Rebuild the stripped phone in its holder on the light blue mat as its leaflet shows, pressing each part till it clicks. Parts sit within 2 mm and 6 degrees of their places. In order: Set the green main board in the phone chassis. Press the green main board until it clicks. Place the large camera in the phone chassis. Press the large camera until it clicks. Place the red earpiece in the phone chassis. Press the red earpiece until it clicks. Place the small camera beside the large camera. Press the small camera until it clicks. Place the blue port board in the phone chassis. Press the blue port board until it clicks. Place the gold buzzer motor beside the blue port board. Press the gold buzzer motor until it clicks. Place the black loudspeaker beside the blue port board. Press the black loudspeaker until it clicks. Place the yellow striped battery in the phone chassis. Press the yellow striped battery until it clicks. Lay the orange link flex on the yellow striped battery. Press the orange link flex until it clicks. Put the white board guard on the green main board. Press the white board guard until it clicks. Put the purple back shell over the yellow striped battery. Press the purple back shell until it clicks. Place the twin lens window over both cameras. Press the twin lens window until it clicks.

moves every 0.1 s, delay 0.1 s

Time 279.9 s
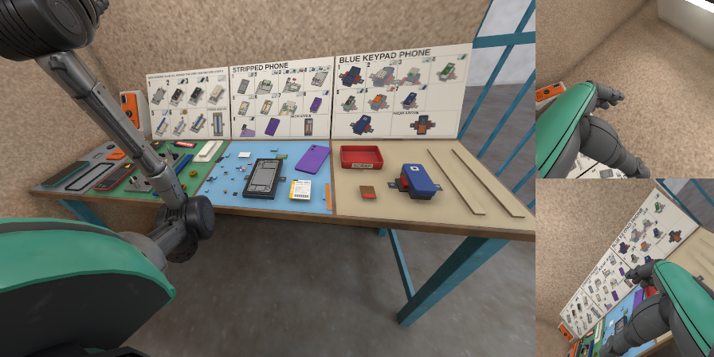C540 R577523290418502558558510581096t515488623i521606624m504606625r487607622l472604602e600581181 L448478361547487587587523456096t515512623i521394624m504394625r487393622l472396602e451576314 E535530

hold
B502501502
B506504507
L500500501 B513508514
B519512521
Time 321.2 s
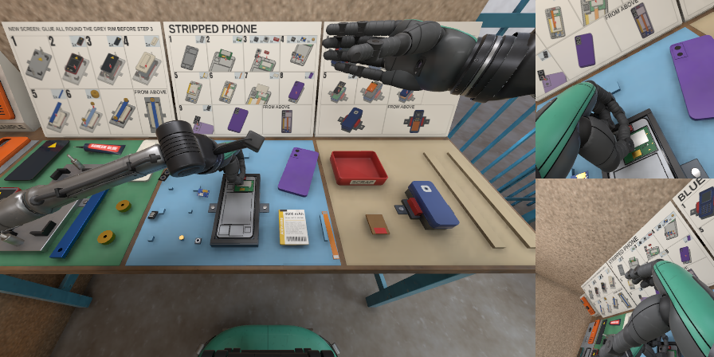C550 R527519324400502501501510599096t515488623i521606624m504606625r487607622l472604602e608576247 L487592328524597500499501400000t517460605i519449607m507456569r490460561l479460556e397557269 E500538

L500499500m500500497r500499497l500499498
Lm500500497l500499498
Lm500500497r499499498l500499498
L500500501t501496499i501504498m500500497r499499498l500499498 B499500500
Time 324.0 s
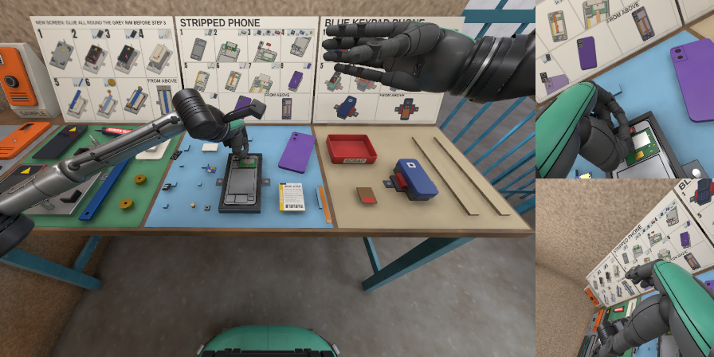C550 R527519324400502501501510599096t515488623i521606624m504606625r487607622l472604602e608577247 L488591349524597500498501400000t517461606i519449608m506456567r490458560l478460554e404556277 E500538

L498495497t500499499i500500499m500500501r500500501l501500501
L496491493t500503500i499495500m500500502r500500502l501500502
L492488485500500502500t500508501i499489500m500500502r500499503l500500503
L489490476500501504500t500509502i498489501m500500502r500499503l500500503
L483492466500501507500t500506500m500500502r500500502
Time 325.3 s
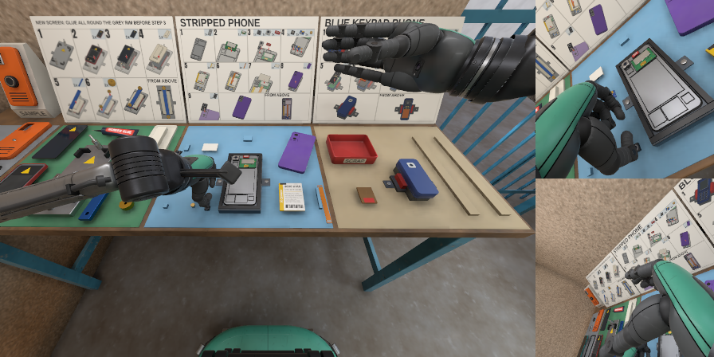C550 R527519324400502501501510599096t515488623i521606624m504606625r487607622l472604602e608577247 L468592313501600501496501400008t517470607i518436607m507456574r490460565l478461560e386550259 E500538

L497513494
L499507498
hold
hold
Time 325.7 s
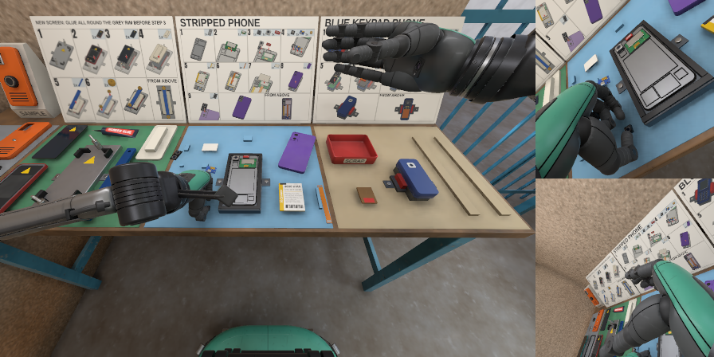C550 R527519324400502501501510599096t515488623i521606624m504606625r487607622l472604602e608577247 L467597310500600500496500400008t517470607i518436607m507456574r490460566l478461560e385551257 E500538

L500500500
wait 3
L501500500
hold
L500500500
hold
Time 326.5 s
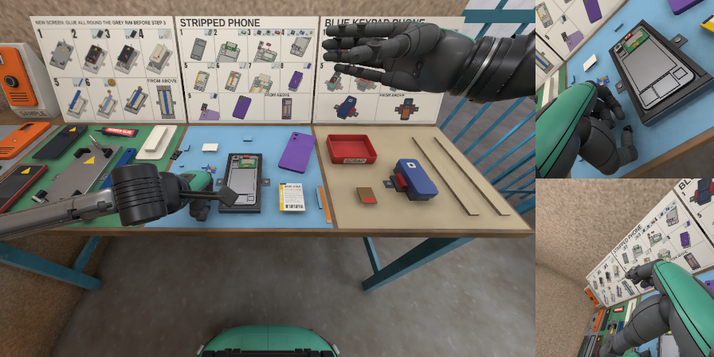C550 R527519324400502501501510599096t515488623i521606624m504606625r487607622l472604602e608577247 L467597310499600500496500400008t517470607i518436607m507456574r490460566l478461560e385551257 E500538

hold
L499502500
L498503500
L498504500
L499504499500501499500
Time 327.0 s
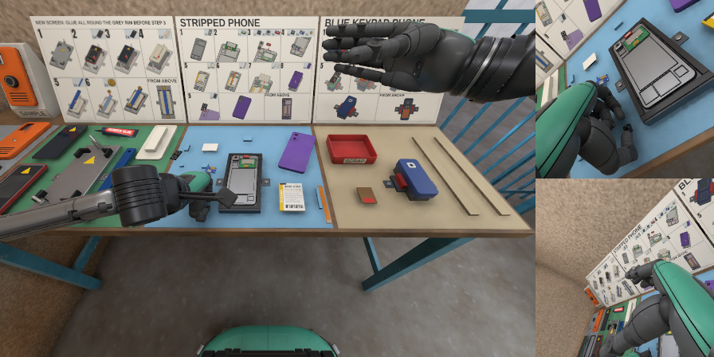C550 R527519324400502501501510599096t515488623i521606624m504606625r487607622l472604602e608577247 L467598311499600500496500400008t517470607i518436607m507456574r490460566l478461560e385551257 E500538

L500503499
L500501500500500500500
hold
L500500500
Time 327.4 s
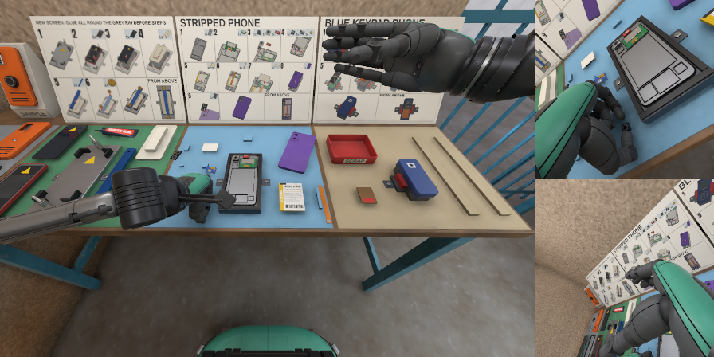C550 R527519324400502501501510599096t515488623i521606624m504606625r487607622l472604602e608577247 L467599310500600500496500400008t517470607i518436607m507456574r490460566l478461560e384551256 E500538

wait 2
Lt500495500i500505501
hold
Li500505500
Li501505500
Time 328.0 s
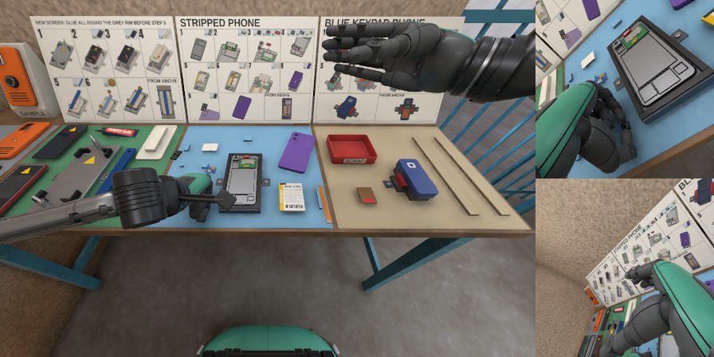C550 R527519324400502501501510599096t515488623i521606624m504606625r487607622l472604602e608577247 L467599310500600500496500400003t517466607i518440608m507456574r490460566l478461560e385551256 E500538

Lt500501500i500501500
Lt501501498i501502498r500500499
Lt501499498i501503498m500500497r500500497l501499498
hold
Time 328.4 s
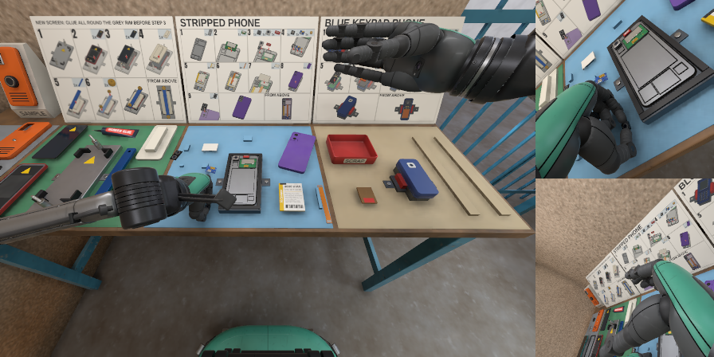C550 R527519324400502501501510599096t515488623i521606624m504606625r487607622l472604602e608577247 L467599310500600500496500400002t518466606i519442607m507456574r490460566l478461559e385551256 E500538

Lt500497499i500503499m500500497r500500497l501500497
Lt500496499i500504499m500500497r500500497l500500498
Lt500495498i500505498m500500497r500500497l500500498
Li501506498m500500497r500500497l500500498
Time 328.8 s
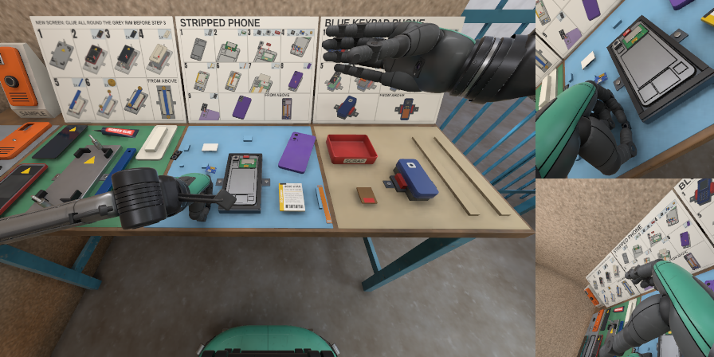C550 R527519324400502501501510599096t515488623i521606624m504606625r487607622l472604602e608577247 L467599310500600500496500400001t518466606i519443608m507456570r490460562l479461556e385551256 E500538

Lt500493497i501507497m500500497r500500497l500499498
L500498500m500500497l500499498
L500495500m500500497r500499498l500499498
L502489503500502500500
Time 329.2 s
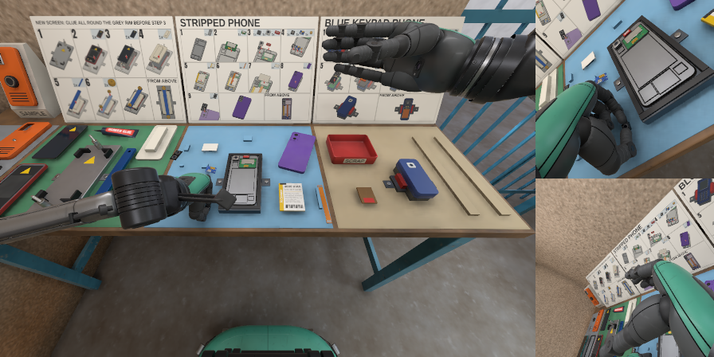C550 R527519324400502501501510599096t515488623i521606624m504606625r487607622l472604602e608577247 L467599310500600500496500400001t517466606i518443608m507456566r490460559l479460553e385551256 E500538

L504481507500505500500m500499498r499499498l500499498
L506478513500512500500
L507481517500521500500
L508486519500527500500r500498499
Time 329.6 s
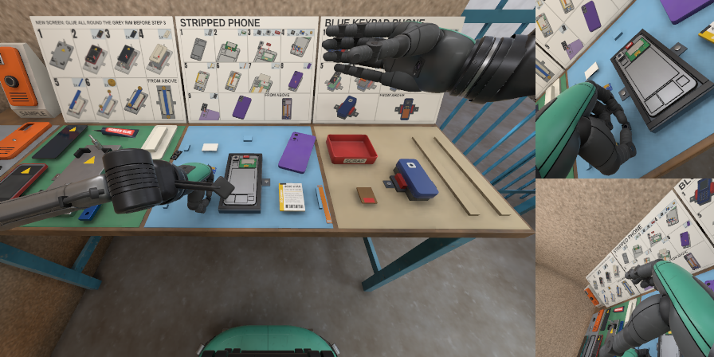C550 R527519324400502501501510599096t515488623i521606624m504606625r487607622l472604602e608577247 L468592314499600500484500401002t517466606i518443608m507455563r490459557l478459551e385549258 E500538

L509489520500531499500
L509491520500532499500
L509493520500533499500e504494509
L509495520500533499500
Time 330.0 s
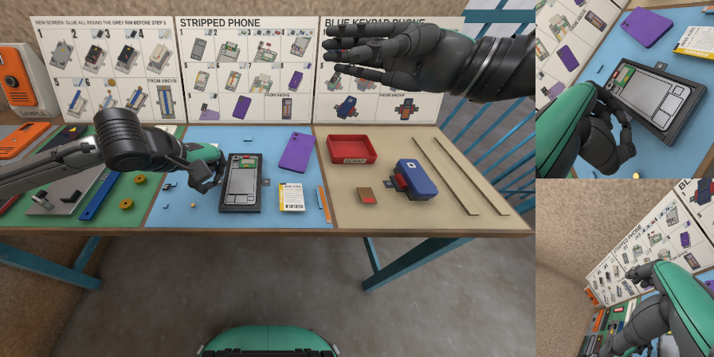C550 R527519324400502501501510599096t515488623i521606624m504606625r487607622l472604602e608577247 L472588321499600499449499414002t517466606i518443608m507455563r490457556l478458551e385547259 E500538

L509497520501533499500
L509499520501533499500
L509500520500533499500
L509501520500532500500
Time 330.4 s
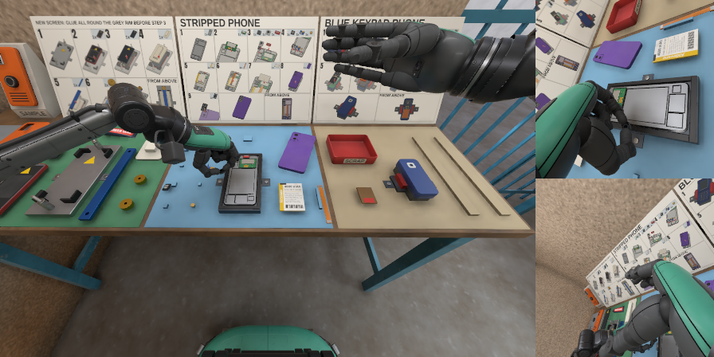C550 R527519324400502501501510599096t515488623i521606624m504606625r487607622l472604602e608577247 L476587331499600500413499451002t517466606i518443608m507455563r490457556l478458551e391548268 E500538

L509503520501530500500
L509505520501527500500
L508508518501522500500
L506510514500514500500
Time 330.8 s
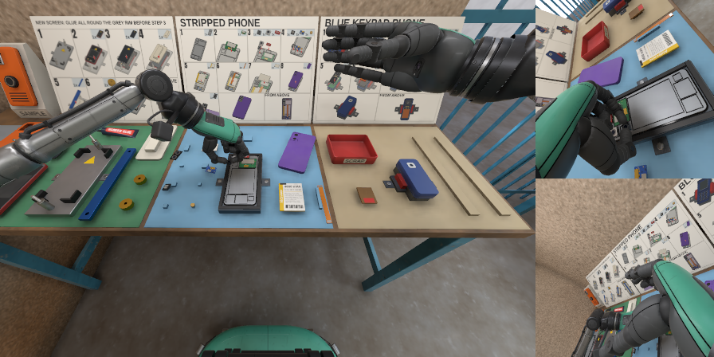C550 R527519324400502501501510599096t515488623i521606624m504606625r487607622l472604602e608577247 L479589338499600500401499486002t517466606i518443608m507455563r490457556l478458551e400550276 E500538

L504510508500506500500
L502507504501502500500
hold
L500501500
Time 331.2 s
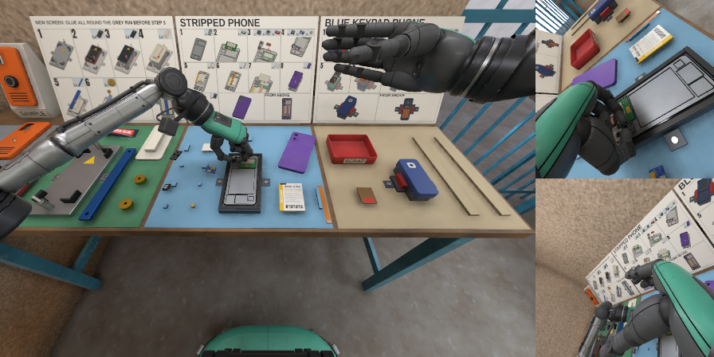C550 R527519324400502501501510599096t515488623i521606624m504606625r487607622l472604602e608577247 L481592342499600500400499500002t517466606i518443608m507455563r490457556l478458551e406552280 E500538

hold
hold
L500502500500497500500
L500504500500495500500
L500504500500496500500
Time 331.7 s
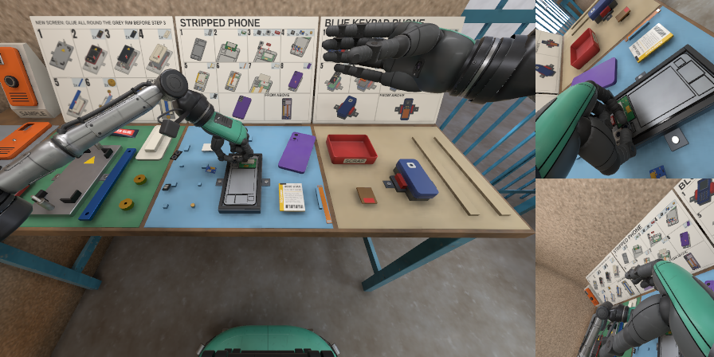C550 R527519324400502501501510599096t515488623i521606624m504606625r487607622l472604602e608577247 L481593342499600500400499497002t517466606i518443608m507455563r490457556l478458551e405552280 E500538

L500504500t501494497m500500499
L500503500
hold
L500501500
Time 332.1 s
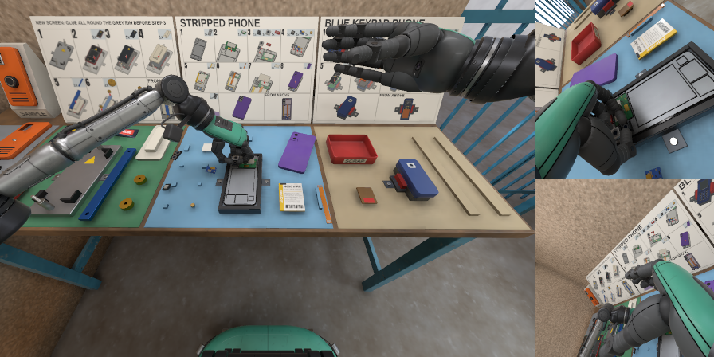C550 R527519324400502501501510599096t515488623i521606624m504606625r487607622l472604602e608577247 L481595342499600501400499494002t517466606i518443608m507455562r490457556l478458551e405553279 E500538

hold
hold
Lt501497499i501503498
L500500500t499500500i500501500
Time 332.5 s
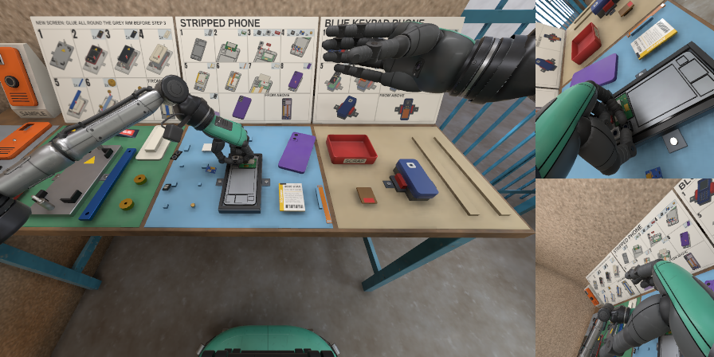C550 R527519324400502501501510599096t515488623i521606624m504606625r487607622l472604602e608577247 L481595342499600501400499494002t518466606i518443608m507455562r490457556l478458551e405553279 E500538

Lt500501500i500499500
Lt500502500i500498500
L500498500t500503500i499497500
L500495500t500503500i499496500e499495501
